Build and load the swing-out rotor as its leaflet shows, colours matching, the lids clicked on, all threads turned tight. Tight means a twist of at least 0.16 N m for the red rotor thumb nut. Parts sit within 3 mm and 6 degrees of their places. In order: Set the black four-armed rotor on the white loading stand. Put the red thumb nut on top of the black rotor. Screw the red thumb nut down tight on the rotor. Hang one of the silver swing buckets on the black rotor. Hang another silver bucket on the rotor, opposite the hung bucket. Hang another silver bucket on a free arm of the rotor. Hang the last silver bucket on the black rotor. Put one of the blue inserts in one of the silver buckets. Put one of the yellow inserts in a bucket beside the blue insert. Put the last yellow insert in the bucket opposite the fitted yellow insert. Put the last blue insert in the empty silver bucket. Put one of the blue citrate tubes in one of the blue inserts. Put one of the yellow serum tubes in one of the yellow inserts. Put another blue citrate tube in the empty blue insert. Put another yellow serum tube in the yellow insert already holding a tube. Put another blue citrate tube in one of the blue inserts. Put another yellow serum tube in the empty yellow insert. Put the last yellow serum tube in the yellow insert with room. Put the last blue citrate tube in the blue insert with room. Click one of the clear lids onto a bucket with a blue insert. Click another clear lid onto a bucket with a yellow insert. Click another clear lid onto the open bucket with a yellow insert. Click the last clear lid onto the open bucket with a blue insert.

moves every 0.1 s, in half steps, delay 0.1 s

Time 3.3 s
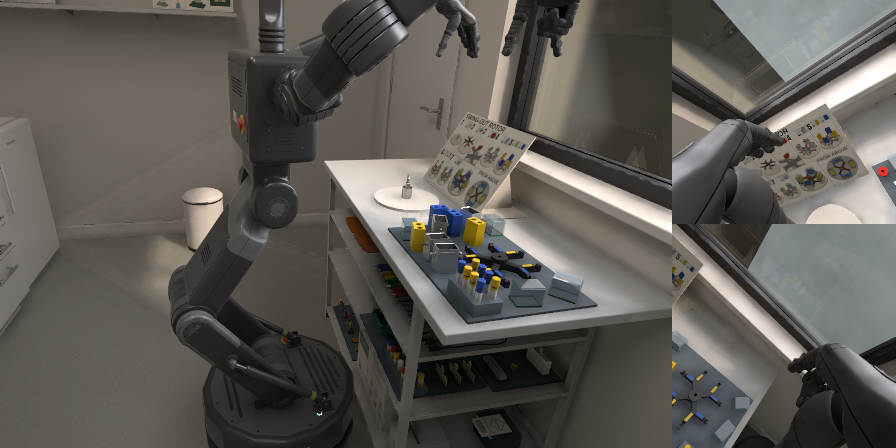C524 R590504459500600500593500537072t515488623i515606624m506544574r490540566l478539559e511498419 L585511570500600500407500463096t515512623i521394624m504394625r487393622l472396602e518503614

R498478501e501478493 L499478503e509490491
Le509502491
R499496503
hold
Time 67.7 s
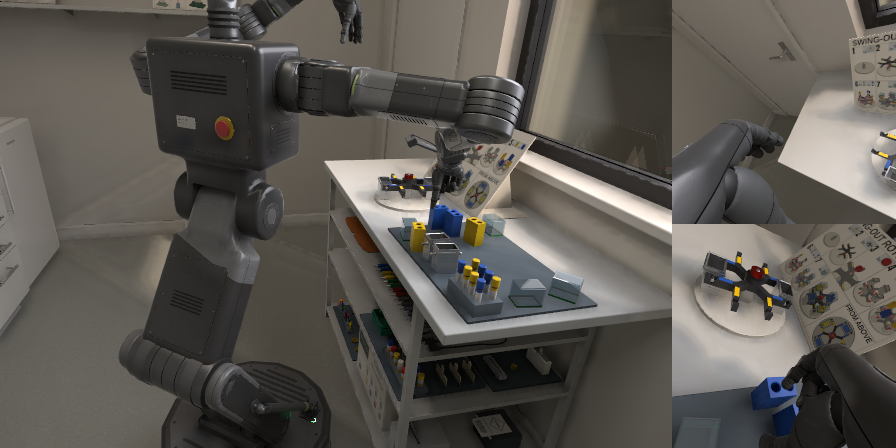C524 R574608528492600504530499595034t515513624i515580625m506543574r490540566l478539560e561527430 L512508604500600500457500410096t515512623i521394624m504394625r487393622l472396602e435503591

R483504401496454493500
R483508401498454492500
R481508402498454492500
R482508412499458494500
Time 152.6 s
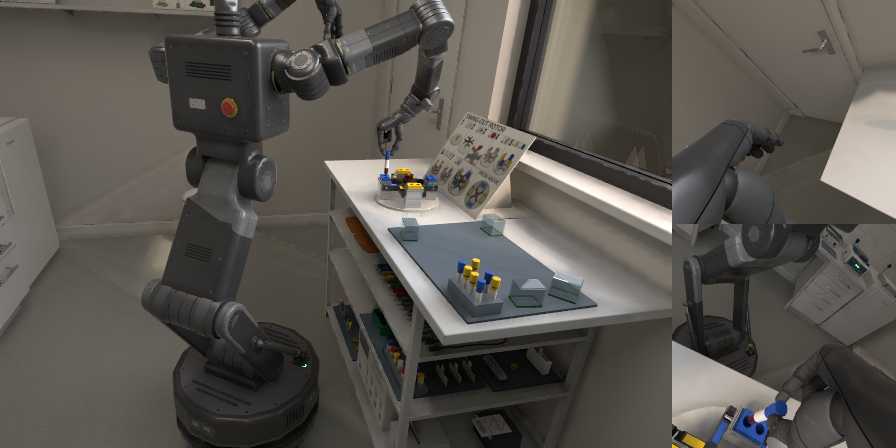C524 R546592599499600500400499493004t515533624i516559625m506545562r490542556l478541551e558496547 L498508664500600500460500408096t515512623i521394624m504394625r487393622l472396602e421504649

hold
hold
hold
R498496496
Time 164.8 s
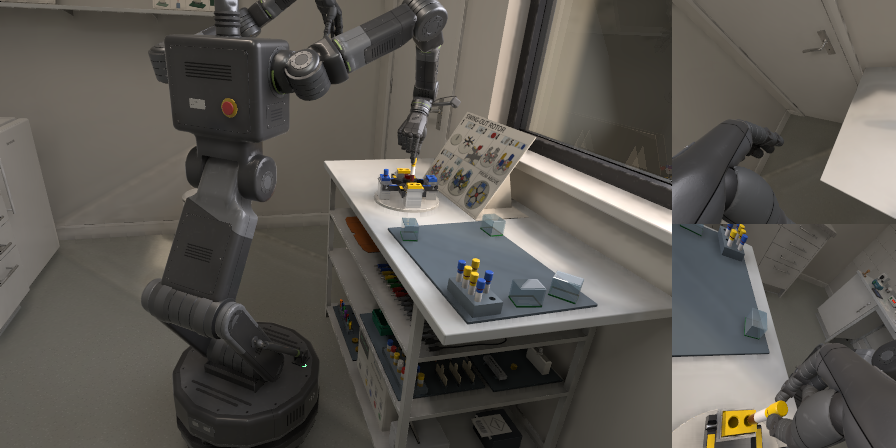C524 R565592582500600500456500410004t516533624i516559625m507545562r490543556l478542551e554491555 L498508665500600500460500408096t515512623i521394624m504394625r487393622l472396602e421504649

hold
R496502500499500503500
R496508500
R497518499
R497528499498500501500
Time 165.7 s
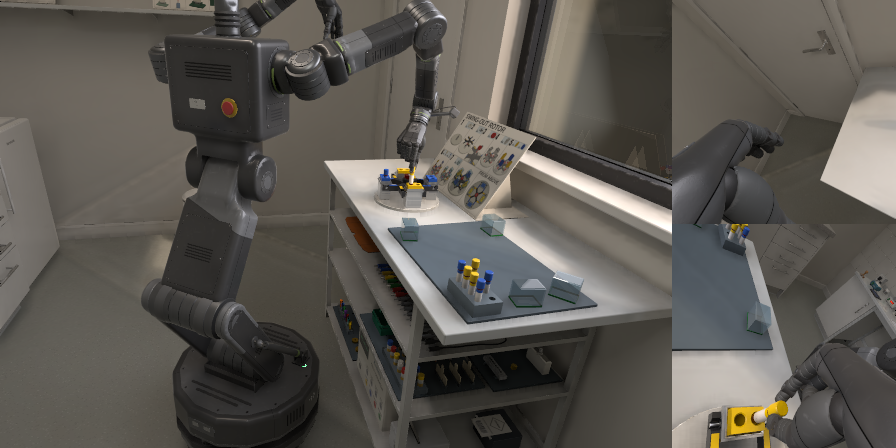C524 R565602583498600498456498410004t516533624i516559626m507545562r490543556l478542551e556498560 L498508665500600500460500408096t515512623i521394624m504394625r487393622l472396602e421504649

R497524499
R497514499
hold
hold
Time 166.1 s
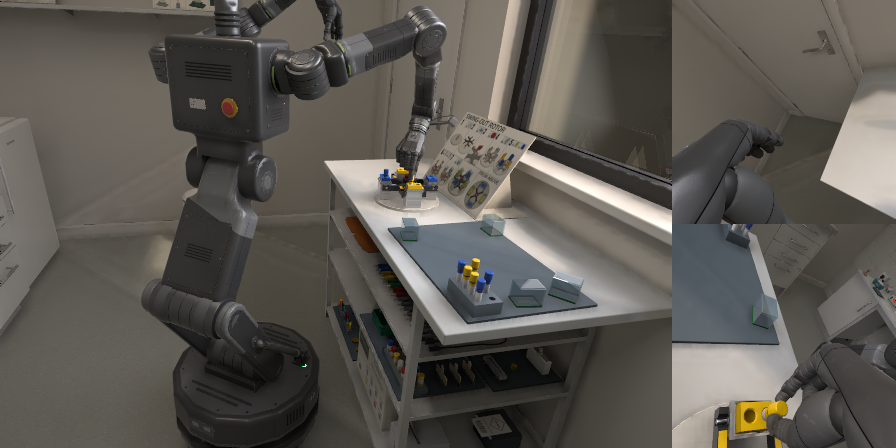C524 R565607582499600498456498410004t516533624i516559626m507545562r490543556l478542551e557501561 L498508665500600500460500408096t515512623i521394624m504394625r487393622l472396602e421504649

hold
R497498499t501506498i501494498
R497500499t499500500i500499500
Rt500499500i500501500
Rt500499500i500502500
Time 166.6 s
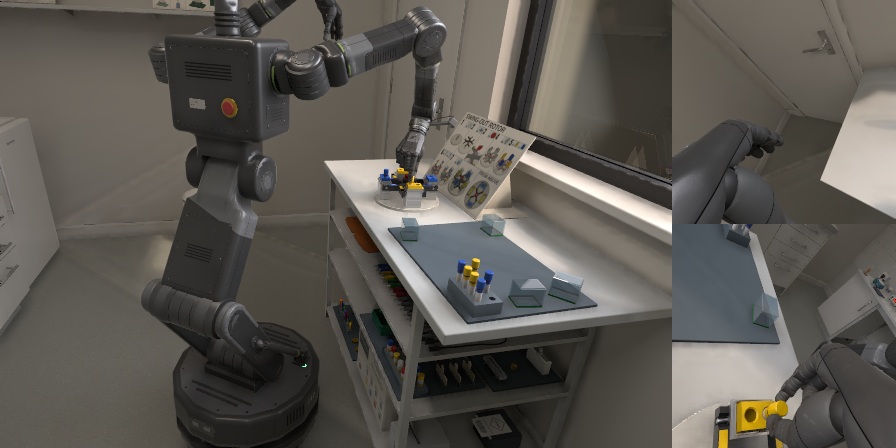C524 R565607583499600499456498410006t515531624i516560626m507545562r490543556l478542551e557501561 L498508665500600500460500408096t515512623i521394624m504394625r487393622l472396602e421504649

R497486499t501498500i500502500
R496474497t500497500i499503500
R496468497t500495500i499506500m500499504r500498504l501498502
R497470495t499497500r500499503l500499503
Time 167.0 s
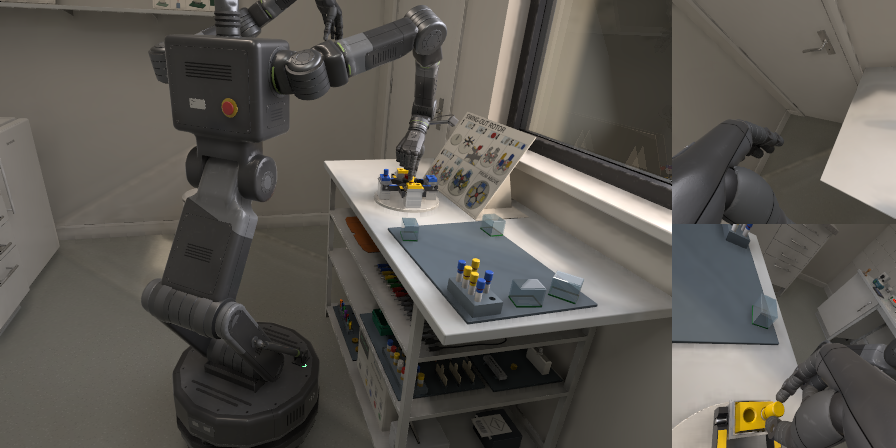C524 R565603583499600499456498410012t516528624i515564626m507545563r490543557l478541551e556499560 L498508665500600500460500408096t515512623i521394624m504394625r487393622l472396602e421504649

R500480487500498500500m499499508r500498507l501498505
R503490471500496500500m499500505r500499504l500499504
R507498443500494500500m500500503r500500504l500500502
R512498413499490498500m500500502r500500502l500500502
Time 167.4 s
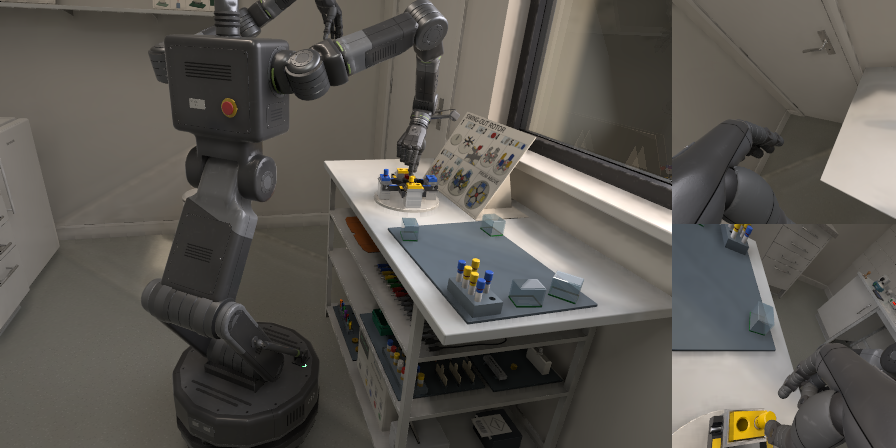C524 R566601579499600499458498409015t515526624i515568626m506544570r490541562l478540556e557496554 L497508665500600500460500408096t515512623i521394624m504394625r487393622l472396602e421504649

R514498383499486498500m500500502r500500502
R516496364502484499500m500500502r500500502
R518498354500484500500m500500502r500500502l501500501e492474401
R518498351500484500500m500500502r500499501l501500501e481468420
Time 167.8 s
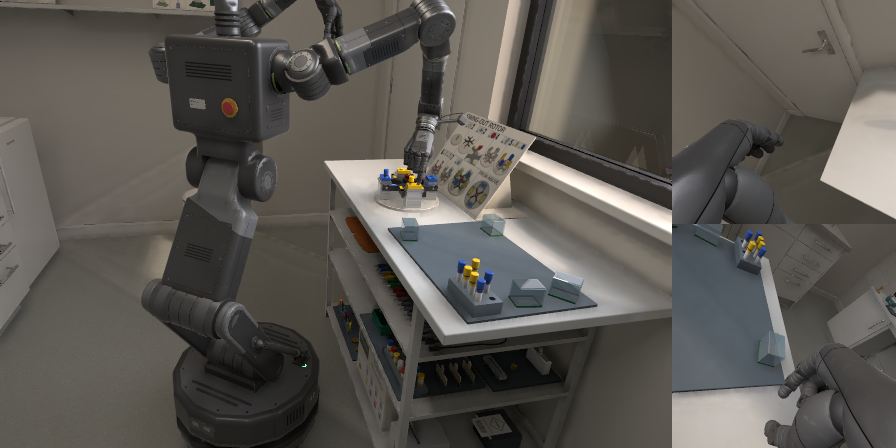C524 R569601555499600500466499406014t515526624i515568626m506543572r490541565l478540558e557492535 L498508664500600500460500409096t515512623i521394624m504394625r487393622l472396602e421504649

R518496351499482498500m500500502e475464438
R518496354499482498500l500500501e473464451
R521494352497484499500
R522496350497484499500
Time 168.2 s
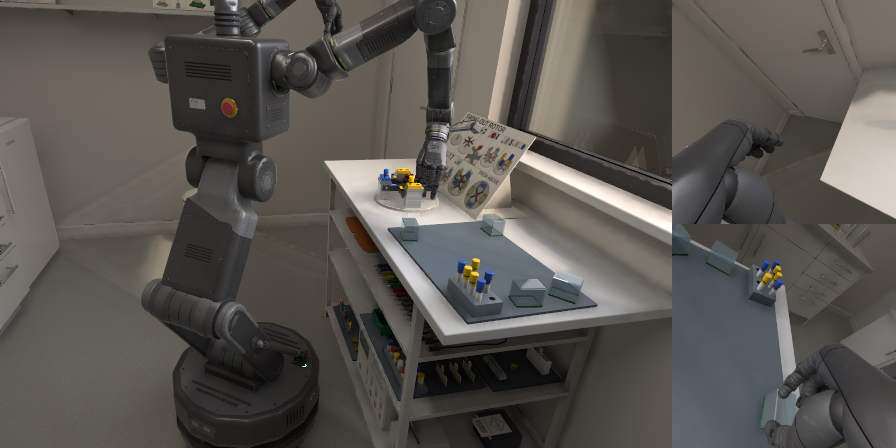C524 R574602522499600500479500402014t515526624i515568626m506543574r490540566l478540559e552485524 L497508665500600500460500408096t515512623i521394624m504394625r487393622l472396602e421504649

R522496350499484498500
R521496352499484498500
R523496351498484496500
R523498351498482496500
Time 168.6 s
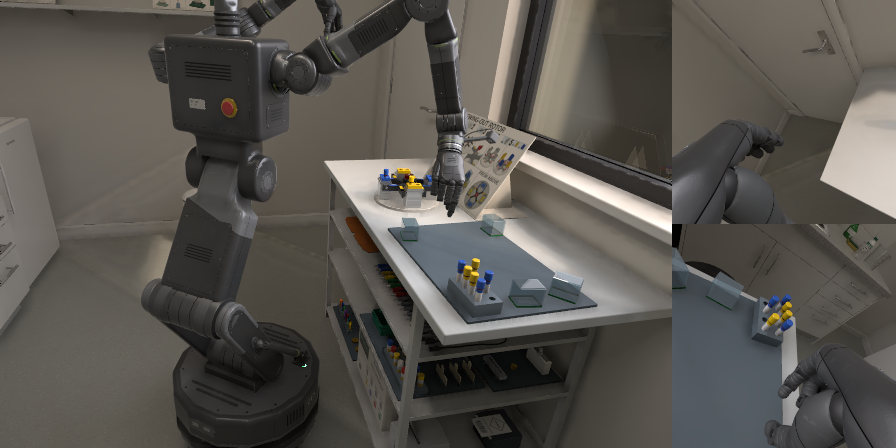C524 R577602497499600501488500401014t515526624i515568626m506543574r490540566l478540559e548482517 L498508664500600500460500408096t515512623i521394624m504394625r487393622l472396602e421504649

R522502350499482498500
R521508352497482499500
R522512358497484499500
R520514368499486498500
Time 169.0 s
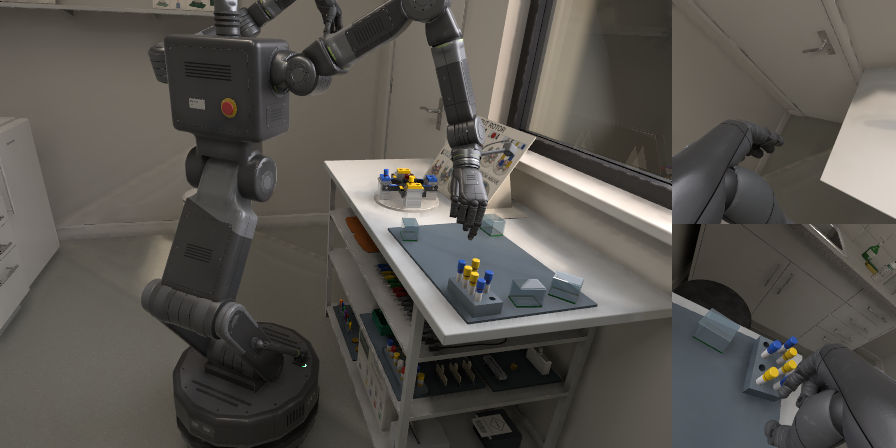C524 R581604467499600500501500400014t515526624i515568626m506543574r490540566l478540559e549488510 L497508664500600500460500408096t515512623i521394624m504394625r487393622l472396602e421504649

R517512393499488498500
R514510421498490496500
R509504455
R505500479
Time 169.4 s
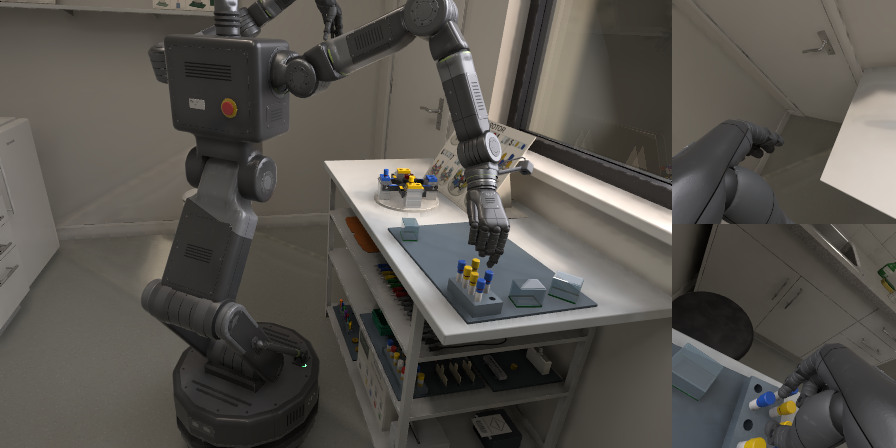C524 R584607447500600501509501400014t515526624i515568626m506543574r490540566l478540559e550495503 L497508664500600500460500408096t515512623i521394624m504394625r487393622l472396602e421504649

R502498495
hold
hold
hold
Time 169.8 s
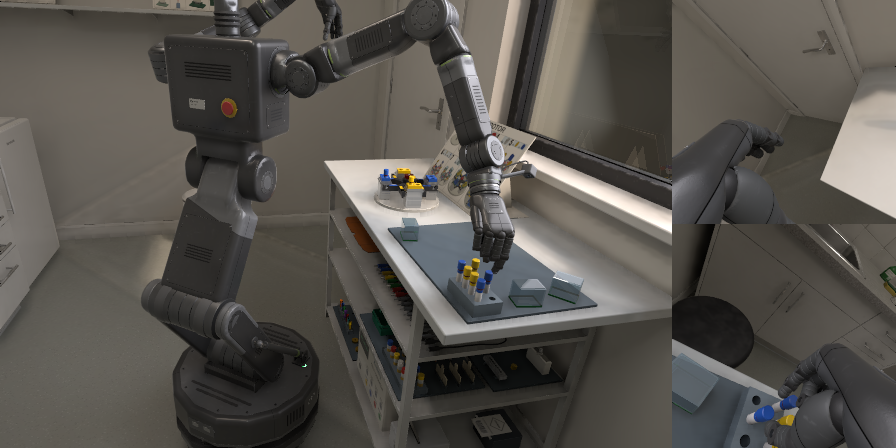C524 R585608446500600500509500400014t515526624i515568626m506543574r490540566l478540559e550495503 L497508664500600500460500408096t515512623i521394624m504394625r487393622l472396602e421504650

hold
hold
R497498504
R498498505
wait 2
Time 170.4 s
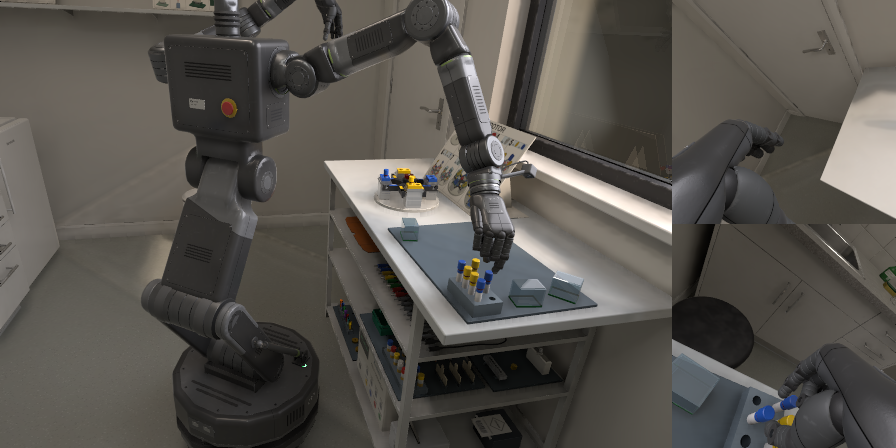C524 R585608446500600500509500400014t515526624i515568626m506543574r490540566l478540559e550495503 L497508664500600500460500408096t515512623i521394624m504394625r487393622l472396602e421504649

hold
R499500503
R499504503
R498512501
R496518502t500503500i500495500
R496520502t500505500i500493500
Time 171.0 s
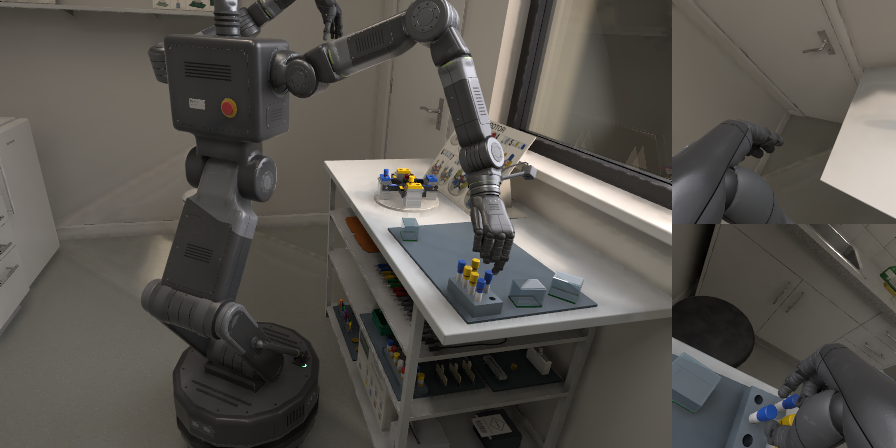C524 R585610446500600500509500400014t515526624i515568626m506543574r490540566l478540559e551497503 L497508664500600500460500408096t515512623i521394624m504394625r487393622l472396602e421504649

R499520503i500493500
R498514501t500504500i501493499
R498508501t500504500i501493499
R496502502t500501499i500497499
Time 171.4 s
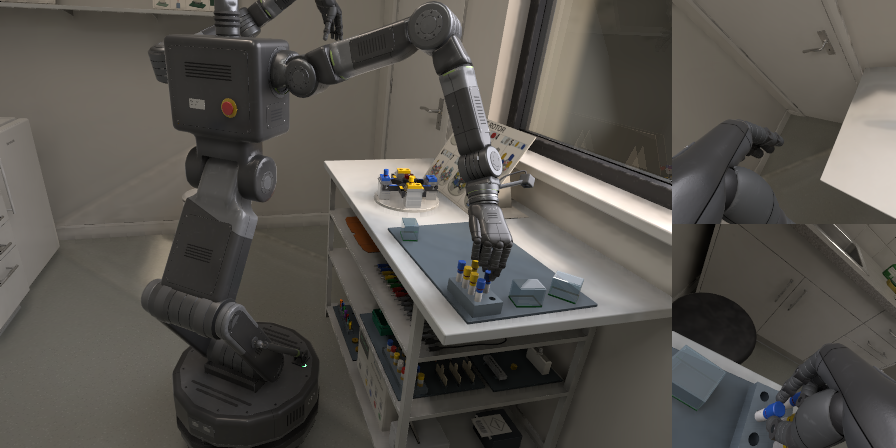C524 R585613446500600500508500400006t515531625i516560626m506543574r490540566l478540559e553500504 L497508664500600500460500408096t515512623i521394624m504394625r487393622l472396602e421504649

Rt501506498i501494498m500500499r500500499l501500499
Rt501511497i502490497m500500497r500500497l501500497
R499498503t501512497i502489497
Rm500500497r500500497l500500497
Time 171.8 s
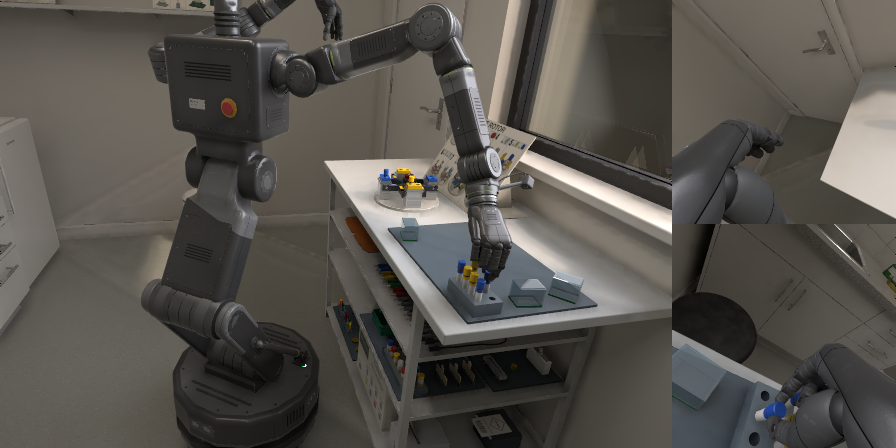C524 R585614446500600500509500400004t515532624i516558626m507543572r490540564l479540557e553501504 L497508664500600500460500408096t515512623i521394624m504394625r487393622l472396602e421504649

R499490503i501489496m500500497r500500497
R496478502m500500497r500500497l500500498
R496454502i502489496m500500497r500500497l501501498
R496424502
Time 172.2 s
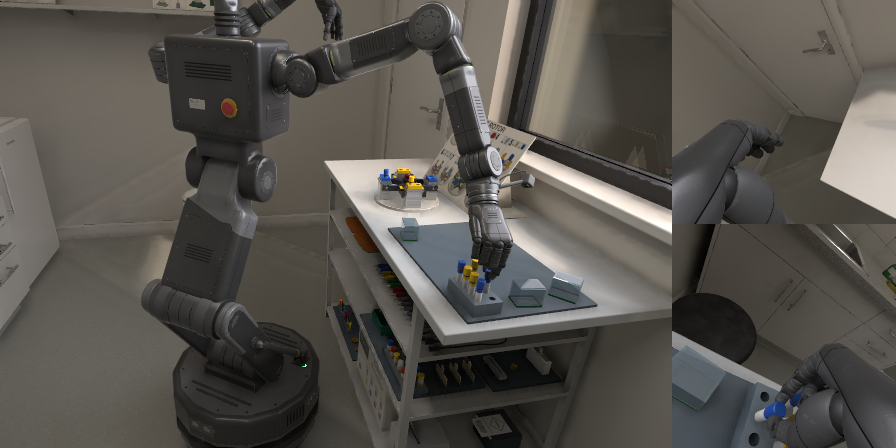C524 R585612446500600500509500400004t515532624i516558625m507544569r490540560l479540555e551497504 L498508664500600500460500408096t515512623i521394624m504394625r487393622l472396602e421504649

R497404508500498500500m500500497r500501497l500501498
R497396521500494500500
R497414547500490500500m500500497l500501498
R500440574500482500500
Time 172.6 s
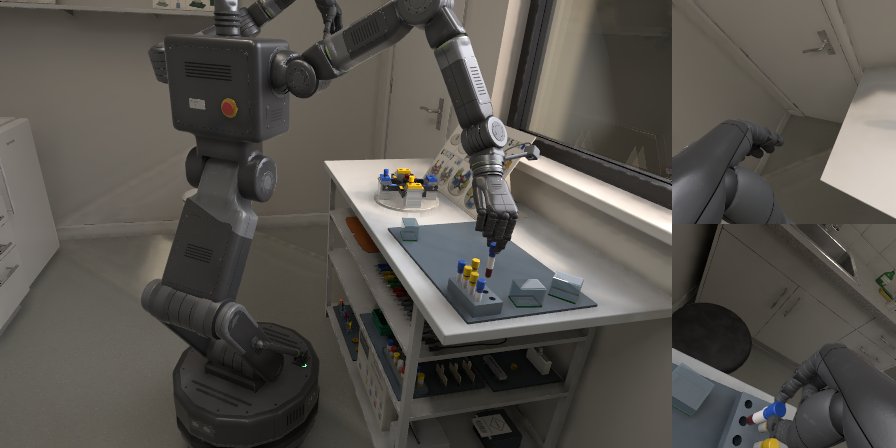C524 R585593449501600500511500401004t515532624i516558626m507544566r490541557l479541552e543482506 L497508664500600500460500408096t515512623i521394624m504394625r487393622l472396602e421504650

R500468606501476502500m500501498r499501499l500501499e489456557
R502486631501470502500e499464577
R501494648500466500500e502470584
R499498651500464500500t502512496r500502499
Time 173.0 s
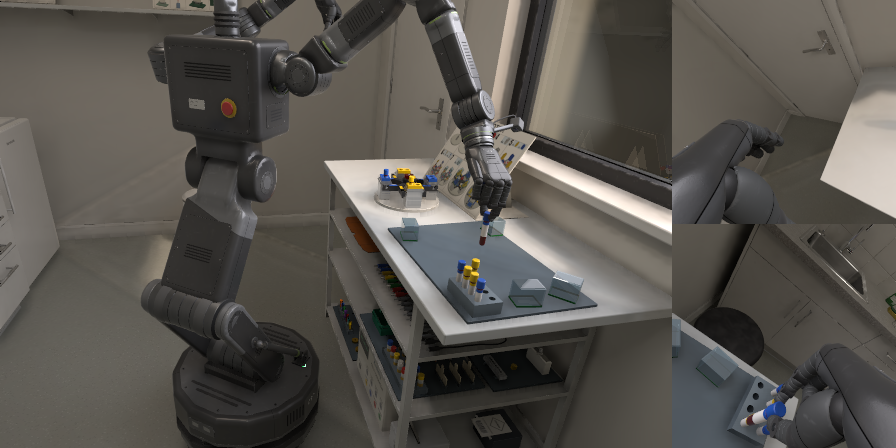C524 R586588470500600500528500404005t515532624i516558626m507545563r490541556l478542551e542473521 L497508664500600500460500408096t515512623i521394624m504394625r487393622l472396602e421504649

R499498656502462499500
R499500651502464499500
R498500649503464501500e485488492
R499500651501464502500e490502449
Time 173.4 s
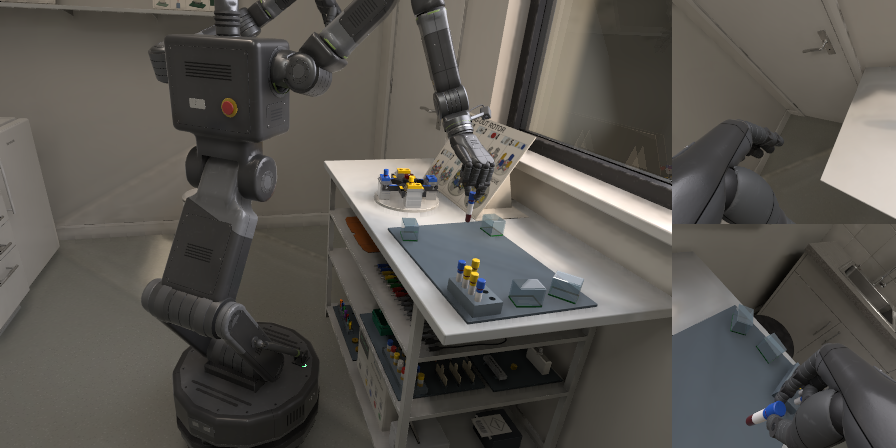C524 R586588505500600499554500416004t515532624i516558626m507545563r490543556l478542551e539469528 L497508665500600500460500408096t515512623i521394624m504394625r487393622l472396602e421504649

R499500648501464502500t502511497e503522422
R499498648502464499500e519532450
R500496650502464499500
R500496655502464499500
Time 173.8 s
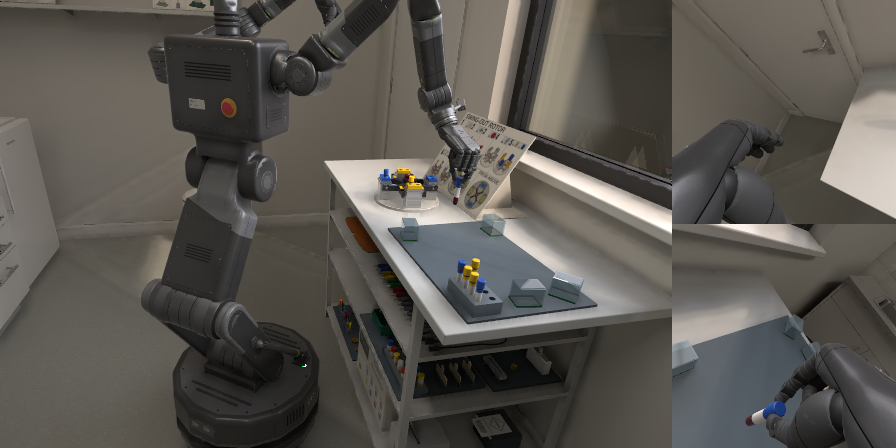C524 R586588531500600500571500430004t516532624i516558626m507545563r490543556l478542551e541473520 L498508664500600500460500409096t515512623i521394624m504394625r487393622l472396602e421503649

R500500655500464500500
R500502653502464499500e537532551
R500502653502462499500e535532563
R500504650503464501500e530532572
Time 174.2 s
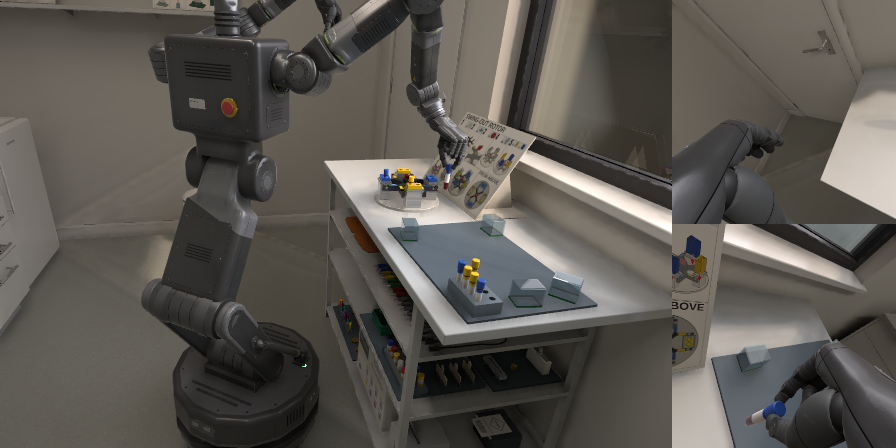C524 R586588562500600499586499450004t516532624i516558626m507545563r490543556l478542551e549479530 L497508665500600500460500408096t515512623i521394624m504394625r487393622l472396602e421504649

R499508647503464501500e523530580
R498512640503466501500e523538576
R498510620502470499500e523542558
R499508595502476499500e516534545
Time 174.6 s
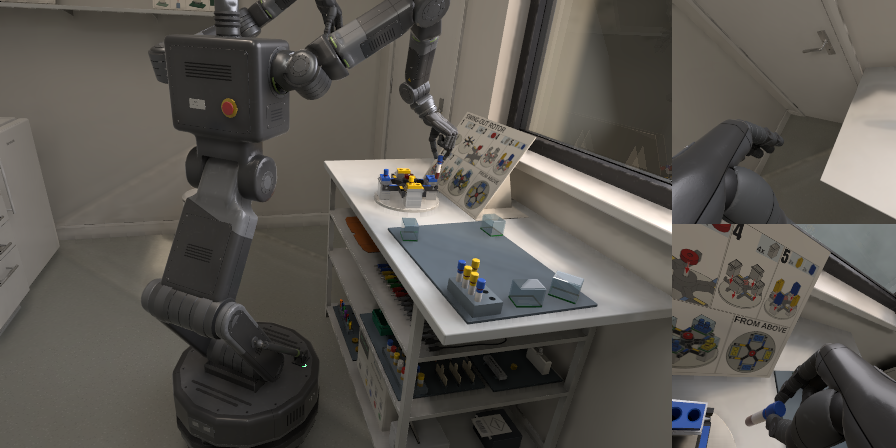C524 R586590591500600499596500471004t516532624i516558626m507545563r490543556l478542551e553486545 L498508665500600500460500408096t515512623i521394624m504394625r487393622l472396602e421503649

R500506561502484499500
R498504532
R497500513502496499500
hold
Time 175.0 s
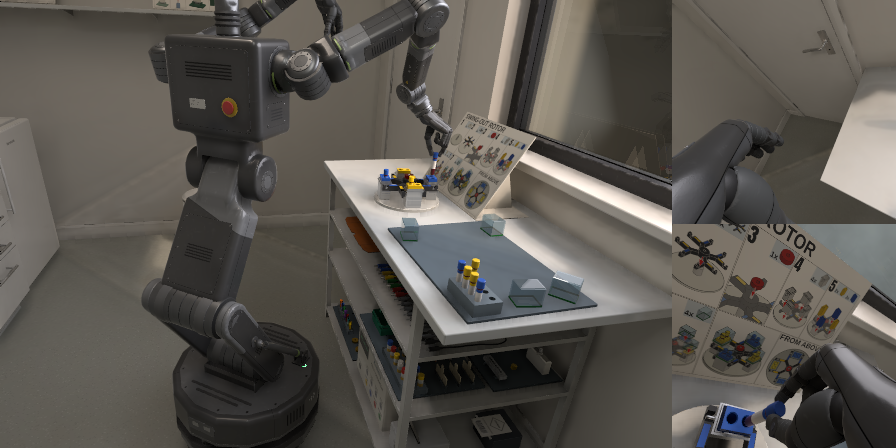C524 R587592602500600499598500480004t516532624i516558626m507545563r490543556l478542551e554489551 L498508665500600500460500408096t515512623i521394624m504394625r487393622l472396602e421503649

hold
hold
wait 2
R497498495
hold
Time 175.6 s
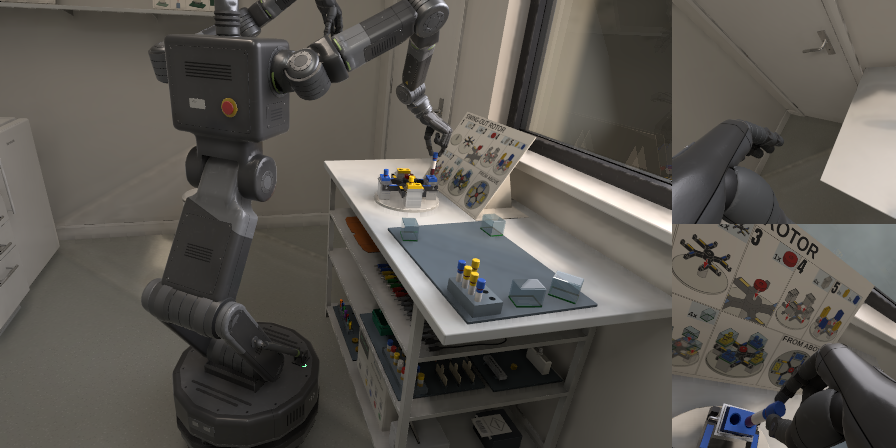C524 R587592602500600500598500481004t516532624i516558626m507545563r490543556l478542551e554489550 L498508665500600500460500408096t515512623i521394624m504394625r487393622l472396602e421503649

hold
hold
hold
R495502498497500495500
R494506496495500491500e505512509
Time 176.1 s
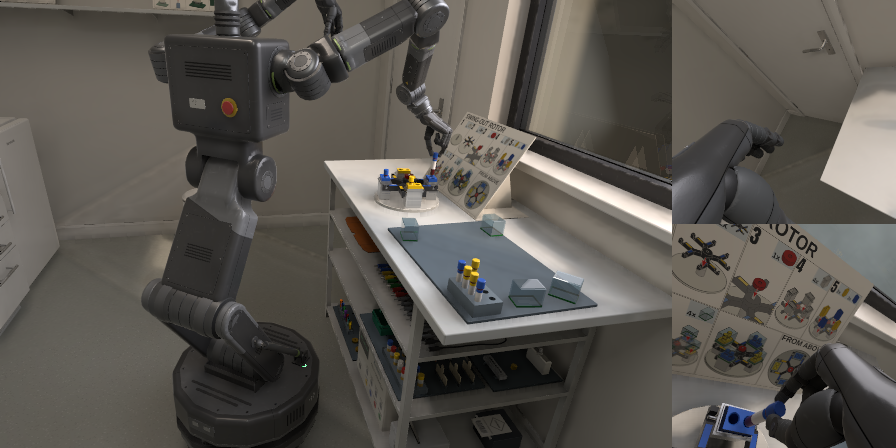C524 R587592602500600500598500481004t516532624i516558626m507545563r490543556l478542551e554489551 L498508665500600500460500408096t515512623i521394624m504394625r487393622l472396602e421503649

R494516496e513526503
R496528497498500496500e515532503
R498540496
R497542499
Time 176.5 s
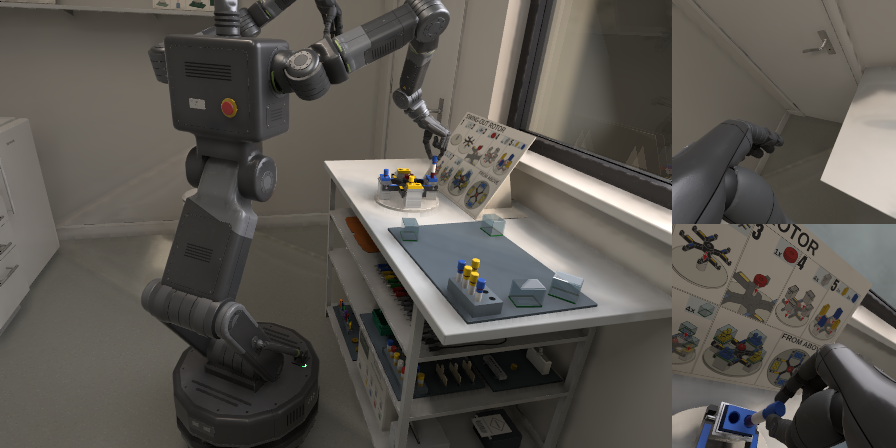C524 R586597601504600497598495481004t516532624i516558626m507545563r490543556l478542551e556494553 L498508665500600500460500408096t515512623i521394624m504394625r487393622l472396602e421504649

R497540499
R497534499
R497522499
R497512499
